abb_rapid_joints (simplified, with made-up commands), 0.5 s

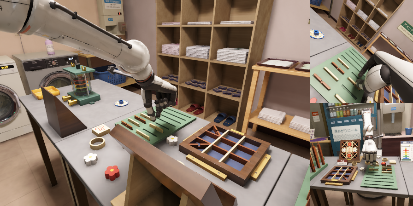R joints -11 14 101 -10 30 -4, 701 142 74, 3 1 -100, 99 16 4, 1, tips 21 50 177, 23 83 178, 9 61 105, -14 58 94, -30 56 84. Torso joints 303. Base. Camera 237 -324 416, 64 65 -40, 71 -71 -2
MoveAbsJ [-11.0,14.0,100.8,-10.2,30.2,-4.1], v10, fine, tool0;
g_MoveTo 0.8;
Set_thumb [21.3,50.1,176.6];
Set_index [22.8,83.0,178.2];
Set_middle [8.9,61.5,105.3];
Set_ring [-13.9,57.6,94.0];
Set_little [-30.5,55.6,84.3];
Set_torso [303.5];
Set_base [0.0,0.0,0.0];

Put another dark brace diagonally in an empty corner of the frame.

MoveAbsJ [-23.7,19.1,94.2,-39.6,41.7,35.3], v300, fine, tool0;
g_MoveTo 0.4;
Set_thumb [21.6,50.3,176.1];
Set_index [22.9,82.9,177.6];
Set_middle [8.8,61.5,105.4];
Set_ring [-14.0,57.5,93.3];
Set_little [-30.0,55.4,83.8];
Set_base [0.1,0.0,0.0];
